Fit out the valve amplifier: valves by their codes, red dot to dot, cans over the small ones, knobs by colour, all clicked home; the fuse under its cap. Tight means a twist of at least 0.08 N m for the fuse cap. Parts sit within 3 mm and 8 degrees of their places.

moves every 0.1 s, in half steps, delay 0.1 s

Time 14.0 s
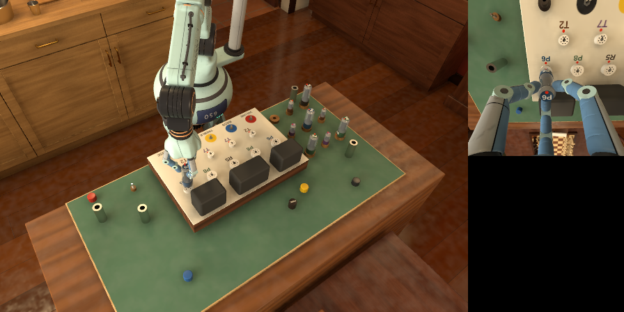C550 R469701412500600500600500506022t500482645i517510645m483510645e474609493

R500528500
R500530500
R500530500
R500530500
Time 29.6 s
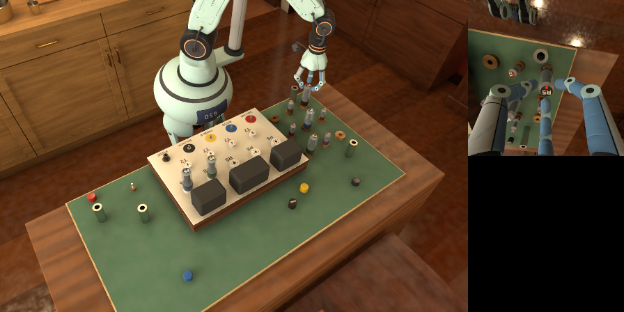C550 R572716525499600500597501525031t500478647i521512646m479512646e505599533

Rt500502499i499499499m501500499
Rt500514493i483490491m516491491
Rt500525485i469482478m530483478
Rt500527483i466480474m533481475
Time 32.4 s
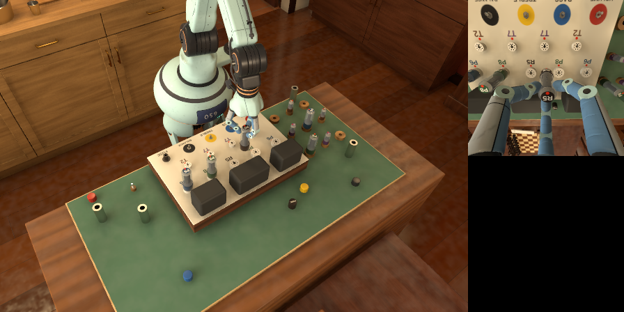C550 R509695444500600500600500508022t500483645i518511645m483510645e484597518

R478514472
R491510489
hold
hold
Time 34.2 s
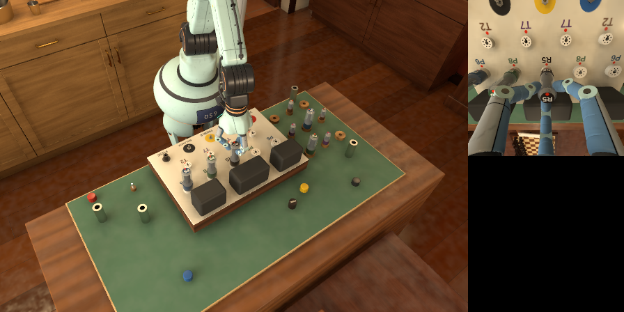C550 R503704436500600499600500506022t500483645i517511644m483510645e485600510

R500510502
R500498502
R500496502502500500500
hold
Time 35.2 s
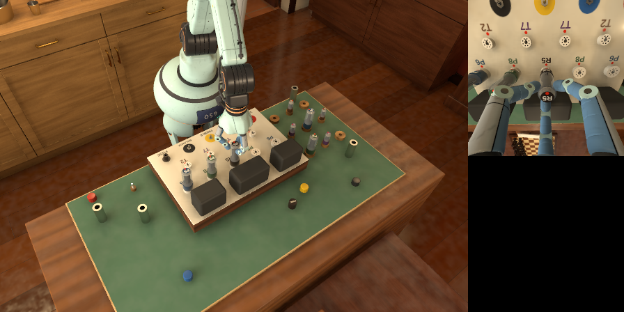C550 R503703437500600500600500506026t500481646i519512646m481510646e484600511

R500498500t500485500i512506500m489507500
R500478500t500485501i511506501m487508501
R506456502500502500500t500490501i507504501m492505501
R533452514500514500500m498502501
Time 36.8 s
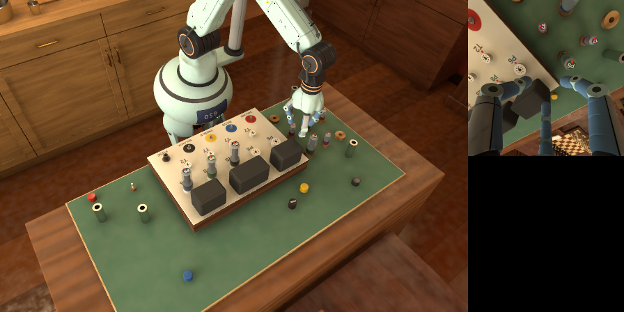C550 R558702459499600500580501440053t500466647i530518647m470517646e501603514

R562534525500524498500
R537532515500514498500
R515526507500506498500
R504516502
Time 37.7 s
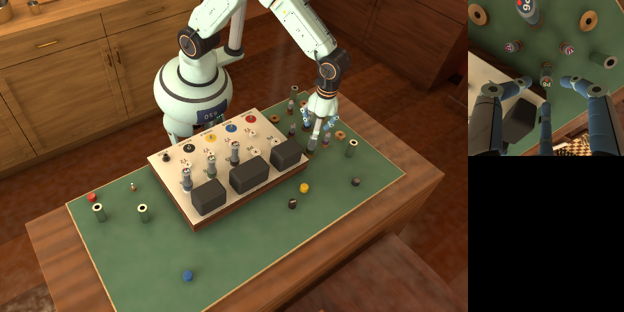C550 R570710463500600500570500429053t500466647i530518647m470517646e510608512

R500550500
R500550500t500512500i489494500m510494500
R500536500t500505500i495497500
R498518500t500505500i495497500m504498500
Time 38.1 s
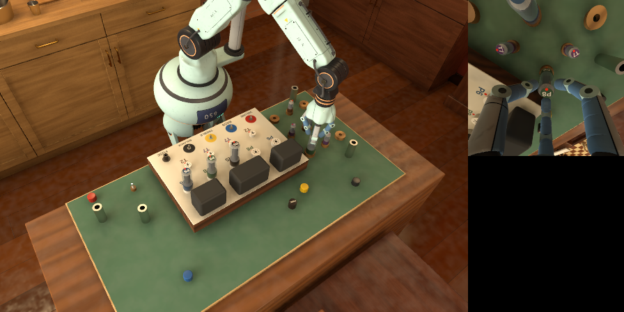C550 R570719463500600500570500429029t500478647i520512647m480512647e512611510

Rt500501499i498499499m501499499
Rt500514494i482489490m517490491
R500502500t500526485i468481476m532482477
Rt500532479i462478467m538479468
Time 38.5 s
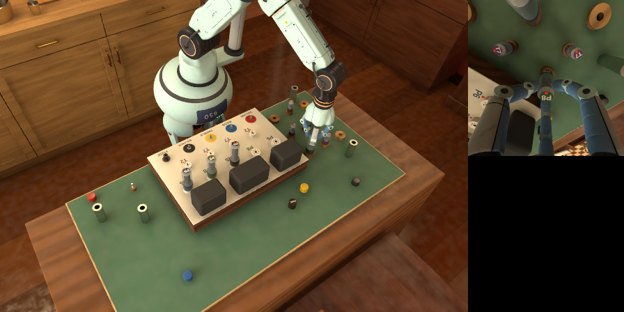C550 R570720463500600500570500429024t500481646i518510646m482510646e513611509

R500496500502498500500i463478469m537479470
R498476500502494500500t500530481
R492452499500490500500t500530480i462478467m537478469
R466436499500476500500i461477466m537478468
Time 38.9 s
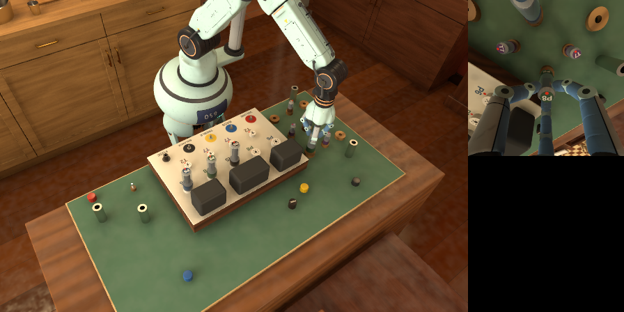C550 R570717463500600500573500431022t500482645i517510646m483510645e512611509

R438432497500462500500
R419436494500456500500
R409446491500456500500
R408458483500456500500
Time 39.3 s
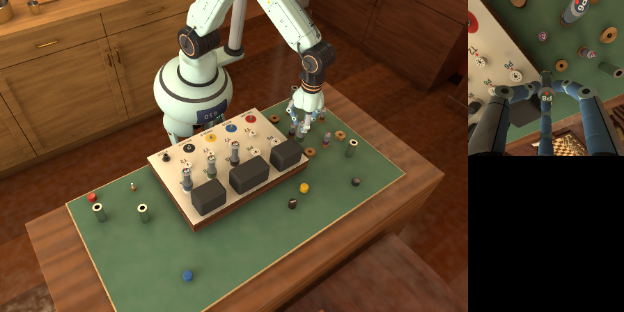C550 R555703462500600500589500454022t500482645i517510646m483510645e501603515

R404468475500456502500
R403480465500456502500
R409492459500456502500
R418502456500460502500
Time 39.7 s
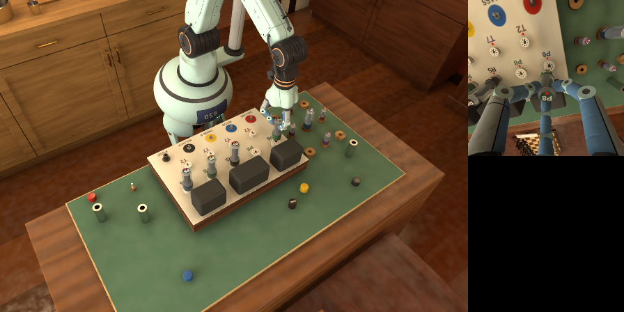C550 R534697456501600500599499486022t500482645i517510646m483510645e490597520

R431508459500466502500t500531479i461477465m538479467
R452514472500480502500
R473516484500492502500
R489512493
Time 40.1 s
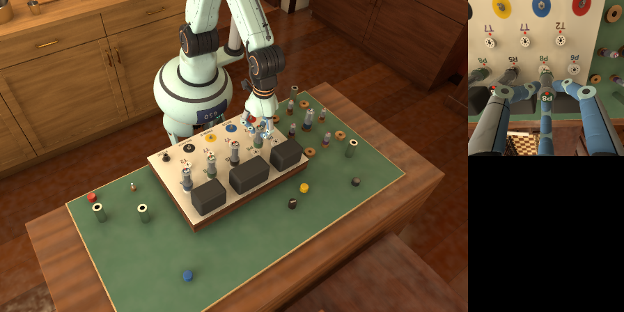C550 R521699449500600501600500507022t500483645i517511646m483510645e487597518

Ri460477464
Rm538478466
R502498500498500500500
Rm539478466
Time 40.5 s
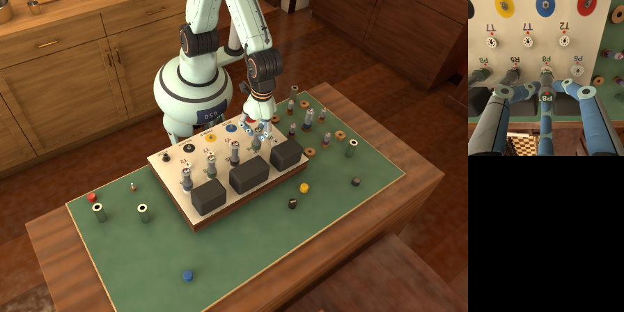C550 R520700448500600500600500507022t500483645i517511646m483510645e487598517

R500500500
hold
hold
R500508502
R500518502
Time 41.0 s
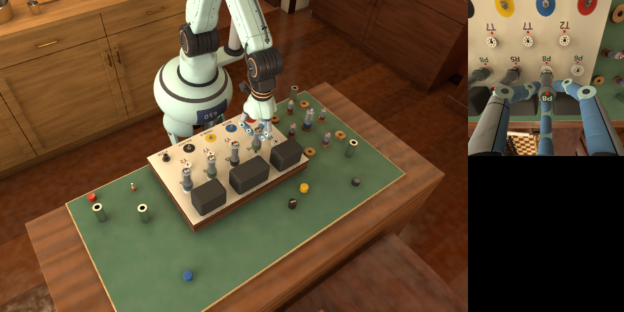C550 R520700448500600500600500507022t500483645i517511646m483510645e487598518

R500524502
R500524500
R500526500
R498530500
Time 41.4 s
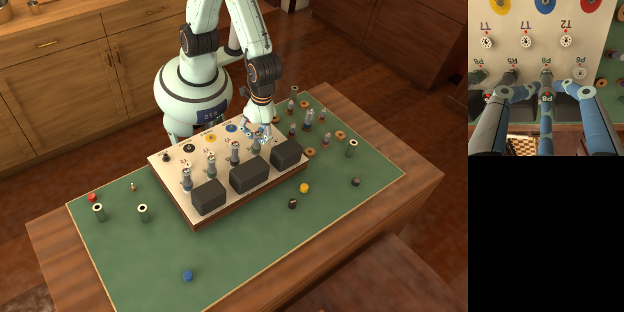C550 R521705448500600500600500507022t500483645i517511646m483510645e488598516

R498530500
R500528500t500531478
R500528502
hold
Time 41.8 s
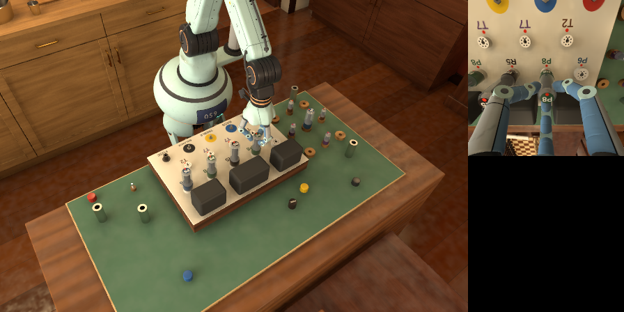C550 R520707448500600499600500507022t500483644i517511645m483510645e488599515

R500526500
hold
R500524500
R500510500
R500498500
R500496500
hold
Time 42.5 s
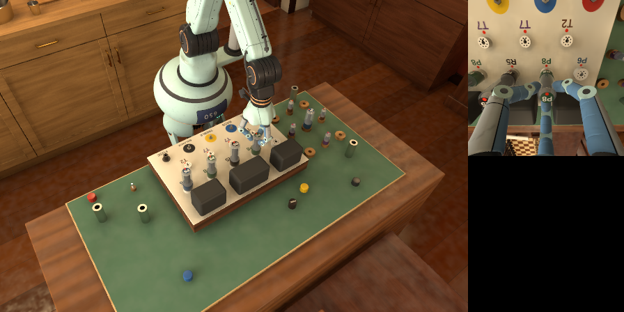C550 R520706448500600500600500507022t500483644i517511645m483510645e488599515

hold
R500500500t500517491i477486486m523487486
Rt500500499i499500500m501500500
Rt500498500i501501500m499501500
Rt500497500i503502500m497502500
Rt500490501i509505500m491505500
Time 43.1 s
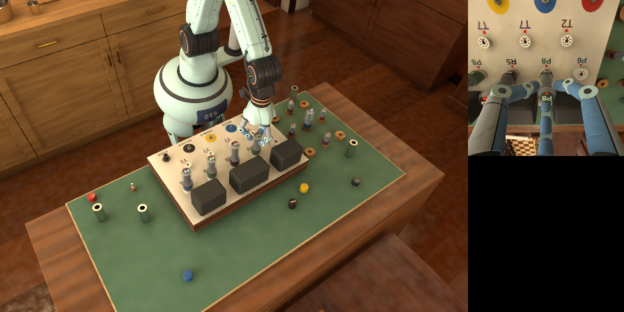C550 R521706448500600500600500507027t500480645i519512646m481511646e488599515

R500498500t500486501i512506500m488507500
R500476500t500489501i509505500m491505501
R504454506500496500500i504502501m496502501
R530454528500486500500t500498501
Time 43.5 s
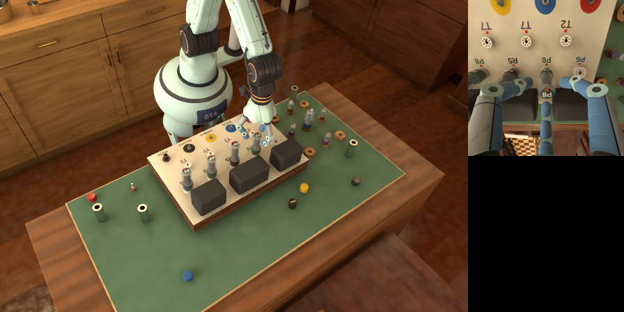C550 R521702449500600500600500507052t500467646i529517646m470517646e488598516

R558468552500478500500
R573492565500474500500
R577510568502472500500
R577518568502472500500
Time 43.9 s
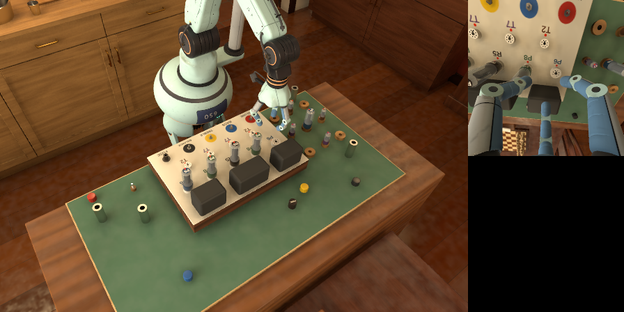C550 R533698460499600499597501524053t500465647i530517647m470517646e488596522

R578520570502472498500
R578522572502472498500
R576520570502474500500
R578520570500472498500
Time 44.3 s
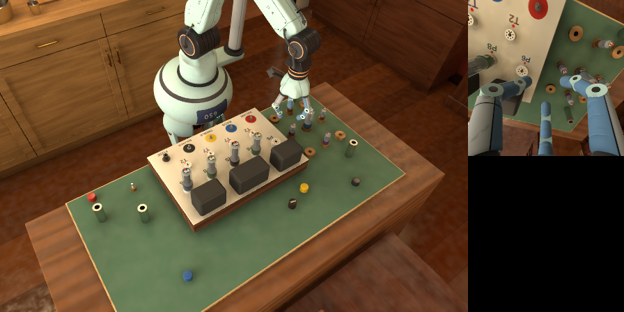C550 R550702475499600500590501544053t500465647i530517647m470517646e492597524

R577522568500472498500
R569524563502476498500
R560524554502478498500
R541522535
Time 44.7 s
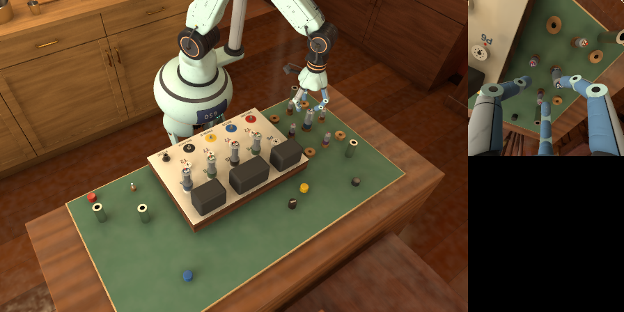C550 R566707490500600500579501561053t500465647i530517647m470517646e500599525

R524522520502496500500
R509512509
hold
R500500500
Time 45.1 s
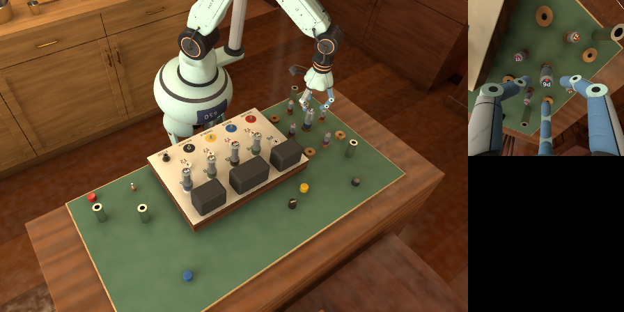C550 R571710494500600500577500564053t500465647i530517647m470517646e505601524

hold
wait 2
R498526500t500512500i489493500m510494500
R498550500
R500550500498498500500t500513500i489493500m511494500
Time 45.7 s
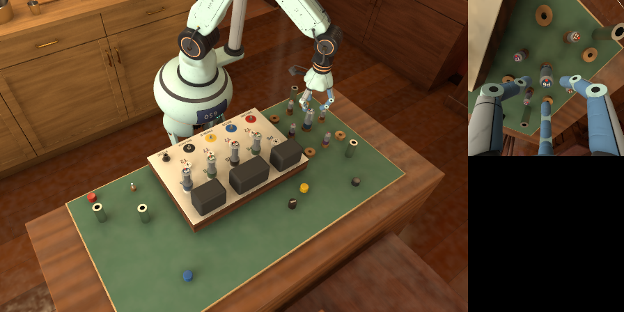C550 R571712494500600500577500564048t500468647i528516647m472516647e506601524

R500534498t500504498i494497497m505497498
R498518500t500516493i480489489m519489490
Rt500526485i468481476m532482477
R500502500t500533479i461477466m539478467
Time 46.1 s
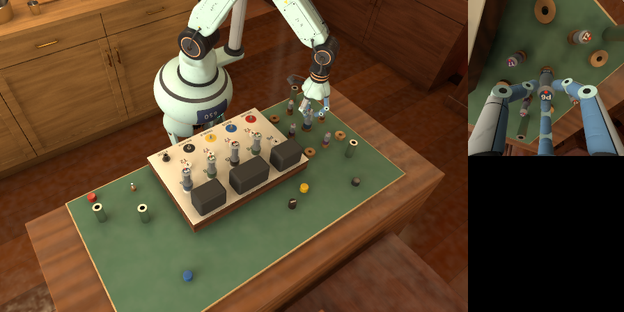C550 R571720494500600500576500564025t500480645i518510645m481510645e509604522

R500502500t500532478i461477465m539478466
Rt500528483i465480473m534481474
R500498500500502500500t500523487i470483479m529484480
R500480500500504500500t500524486i468481477m531483478
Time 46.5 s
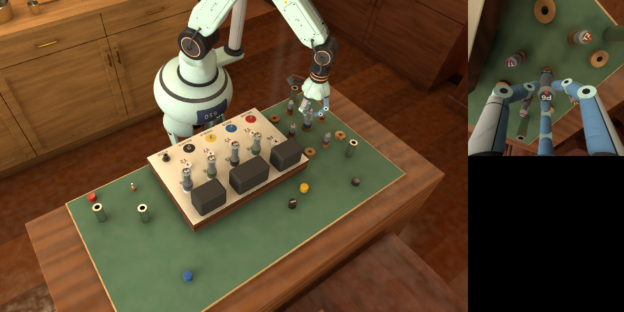C550 R571720494500600500577500564023t500482645i517510645m483510645e509604522

R498456496500506500500t500523488i470482479m529484480
R488438479500516500500
R477432458500528500500t500524486i468481476m531483478
R465446438500532500500t500528483i465480472m534481473
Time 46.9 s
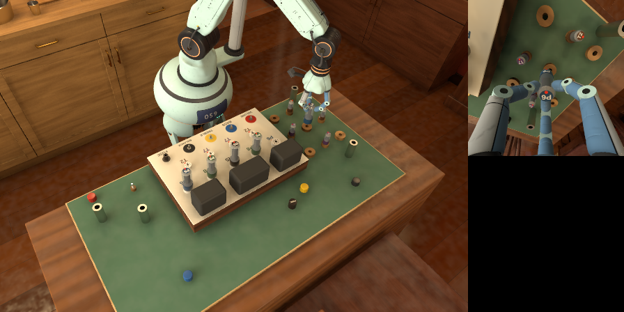C550 R569710491500600500582500557023t500481645i517510645m483510645e505601523

R454464425500534500500t500531480i462478467m537479469
R446476424500534500500t500532478i460477464m538478466
R438480426500534500500i461477465
R431480435500532502500t500532479
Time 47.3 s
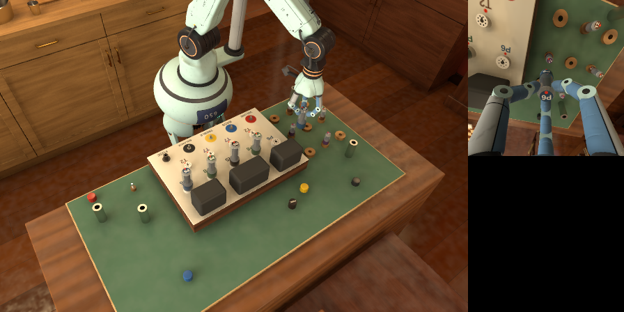C550 R558702475501600500594499534022t500482645i517510645m483510645e498599522

R424480444500532502500t500529481i463478468m537480470
R428486453498530502500t500524486i468481476m532483477
R437492463498524502500t500527483i465479472m534481473
R458502475500514500500t500530481i462478467m537479469
